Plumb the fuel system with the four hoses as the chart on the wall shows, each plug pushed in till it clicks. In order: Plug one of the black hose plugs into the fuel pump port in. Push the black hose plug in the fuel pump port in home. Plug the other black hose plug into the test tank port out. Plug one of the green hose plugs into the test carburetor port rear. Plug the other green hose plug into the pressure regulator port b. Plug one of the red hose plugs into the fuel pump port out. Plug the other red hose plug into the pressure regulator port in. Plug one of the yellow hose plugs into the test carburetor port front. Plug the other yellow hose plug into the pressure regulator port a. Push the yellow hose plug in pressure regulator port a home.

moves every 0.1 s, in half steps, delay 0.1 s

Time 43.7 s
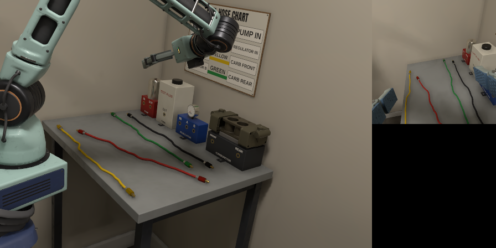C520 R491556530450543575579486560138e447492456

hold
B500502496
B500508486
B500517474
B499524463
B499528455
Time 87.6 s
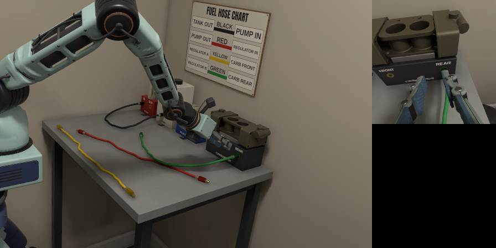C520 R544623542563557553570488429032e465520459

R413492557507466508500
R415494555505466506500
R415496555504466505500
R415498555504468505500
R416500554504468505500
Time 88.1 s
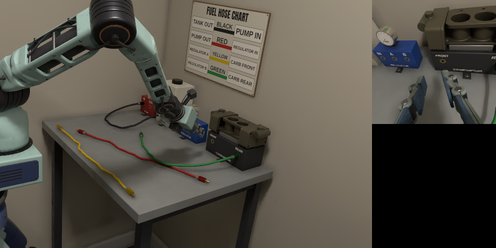C520 R521621558541558571588496453032e465522448

R414502553504468505500
R413506554502470504500
R415508555500470503500
R415510555502470501500
R414514553502470501500
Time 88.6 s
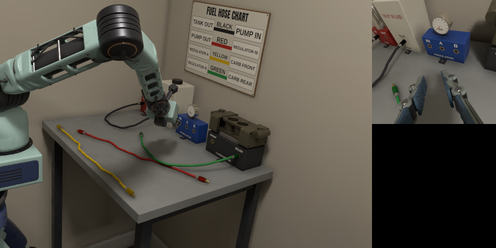C520 R497622573517558580598499480032e469529448

R414514553499470502500
R417516552499470502500
R423522547500472500500
R443528535500474500500
R471532518500478500500
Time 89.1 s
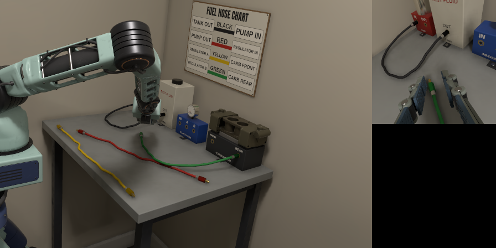C520 R475628587494558581600500507032e474536456

R491528505500486500500
hold
hold
hold
hold
hold
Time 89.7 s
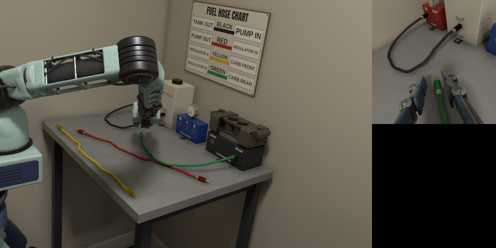C520 R473632588488558580599500516032e478544458

hold
R502500501
hold
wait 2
R500514507
R497530513
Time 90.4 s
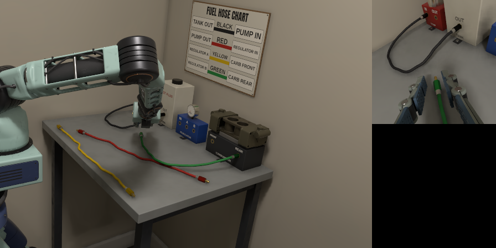C520 R473632589488558580599500515032e478544458

R497538513500500503500
R498536509
R499532504
R499526502
R498514499
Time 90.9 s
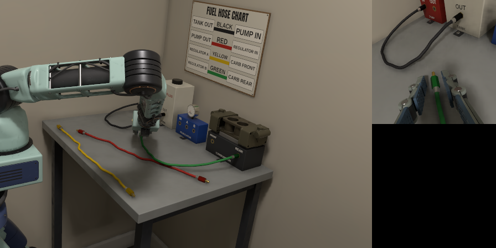C520 R472642591487558580599501516032e481552461

hold
hold
hold
R500500500500500500468
hold
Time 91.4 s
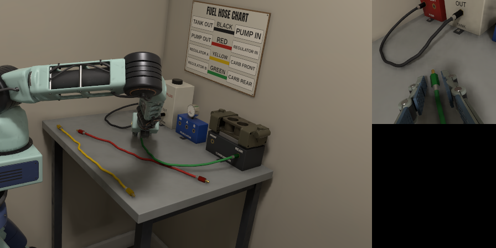C520 R472643591487558580599501516032e481553462

hold
hold
hold
hold
R503486500498502499500
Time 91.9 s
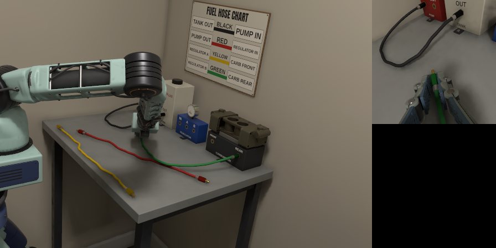C520 R472643591487558580599501516015e481553462

R503462500498504499500
R508446499500512500500
R525446494501524498500
R535458491501532498500
R542472492500536500500
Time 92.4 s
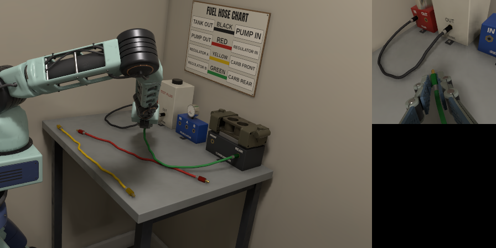C520 R476632590498558581600500502015e477541462

R545482491500536500500
R546484490500536500500
R544488489500538500500
R546492490500538500500
R546496490500536500500e476466545
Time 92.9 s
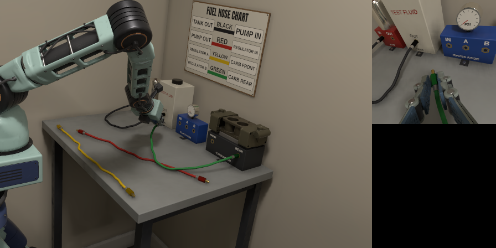C520 R488627587526558577595500468015e470527468

R549498489500536500500
R549502489500538500500
R549504489500538500500
R549508492498536499500
R550512498498534499500
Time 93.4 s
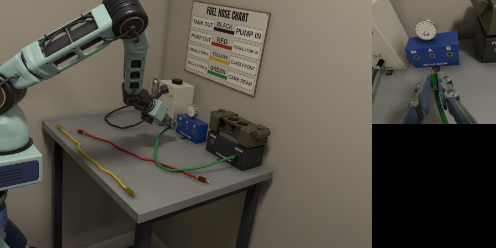C520 R502627584551557564578501437015e466521479

R545516507500530500500
R538520516500522500500
R526516515500514500500
R511508509
hold
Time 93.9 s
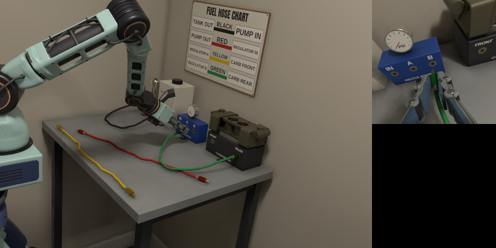C520 R512632586563558552563500422015e465525491

hold
R508500506
R516500512
R517502513497500500500
R516500512
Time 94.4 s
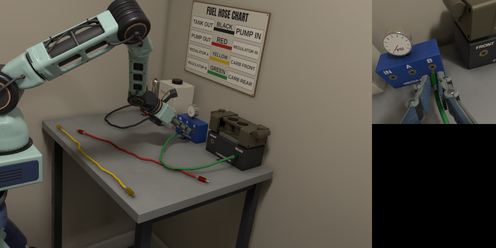C520 R514632588563558551563500422015e466526492

R514498511500500500500
R514498511
R513498513
R515498514503500500500
R516496512511500506500
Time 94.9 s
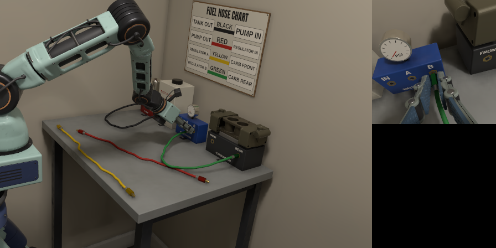C520 R518632590563559551563500422015e466527494

R515496509519500512500
R520496510522500514500
R521496511525500514500
R523496513523500513500
R520496513520500510500
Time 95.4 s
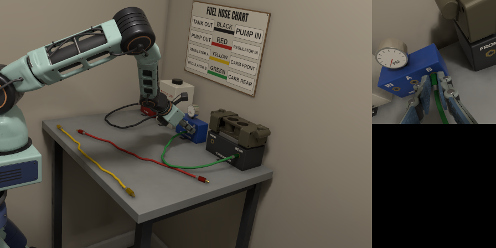C520 R519632591555558560562521424015e471532485

R517494511515502507500
R515494509509502502500
R510494507
R503496502
R500496500
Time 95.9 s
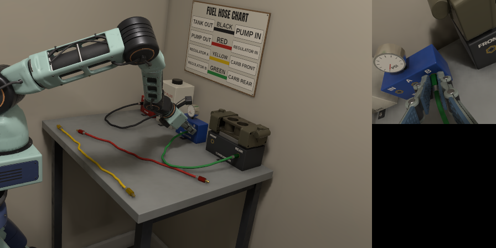C520 R520632591551557565560530426015e474536478

R497496498
R497496498503500500500
hold
hold
R497496498500500500517
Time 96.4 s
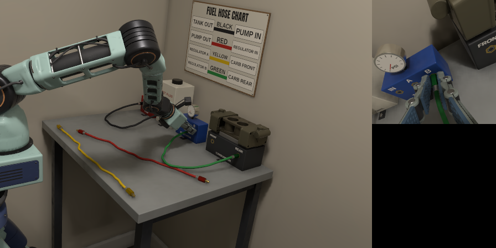C520 R520633591552555565560531426015e475538477

hold
hold
hold
R498500499498500499500
R490488490495498494500
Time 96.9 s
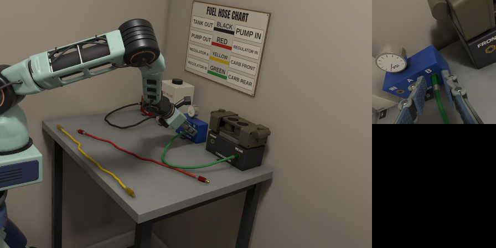C520 R519632590552555565560531426032e475537477

R479472484490496487500
R464462478483490482500
R449462478483484482500
R441472485489476484500
R438484492493468490500
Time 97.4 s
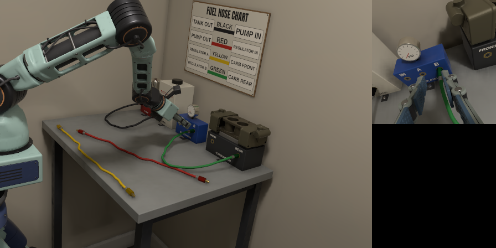C520 R510624586553555564570514430032e469525477

R437494497495464494500
R438496498496464495500e500498460
R438496498498464496500e503504460
R440496499498464496500e507510458
R440498496498464496500e510516457
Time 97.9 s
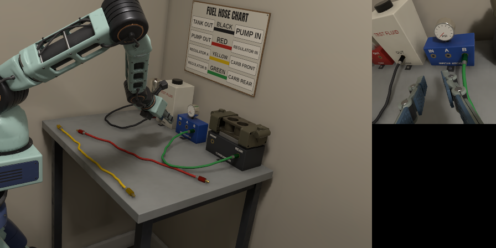C520 R493622585533555577590506456032e467523468

R438498498498462496500e510518457
R438498498500462497500e509522462
R437500497500464497500e511524466
R434500497498464499500e514528468
R436500498498464499500
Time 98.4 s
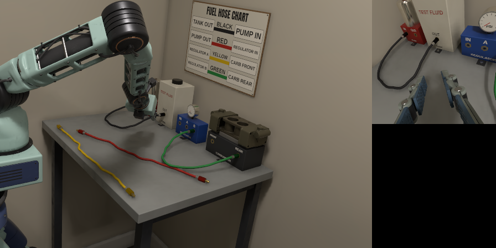C520 R475621584508556583599502489032e470527458

R437502497500464497500
R434502497500462497500
R432504496498462499500
R434506497498464499500
R431506498498464499500
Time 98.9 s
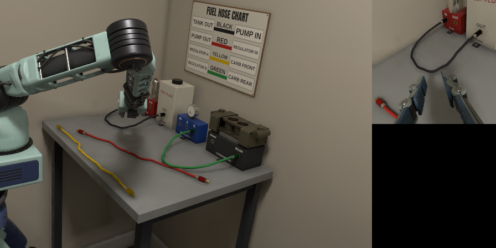C520 R457622584480557580597500524032e473535453

R431508498498464499500
R432508496500464500500
R431510495500462500500
R430510496500462500500
R431510498500464500500e514536534
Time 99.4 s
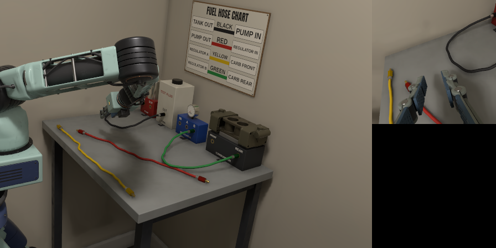C520 R438624583455558568583499556032e477544456

R432512496497464500500e515536537
R440512496497464500500e513534543
R450518497500466500500
R462524496500468500500
R480526497500474500500
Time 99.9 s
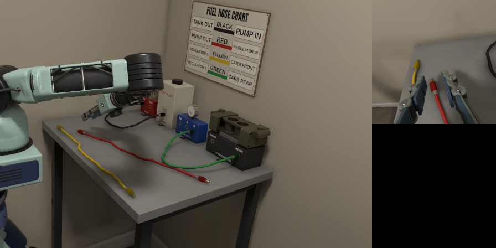C520 R422628582435558549560500580032e481553466

R493522500500482500500
R500514500500490500500
hold
R500500500
hold
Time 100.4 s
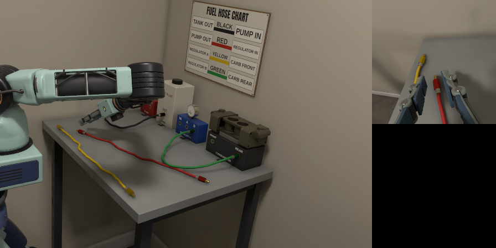C520 R420632582430558541550500587032e482559472

R497504500
R489522504498500499500
R481542508
R487548507500502500500
R496540502e504532505
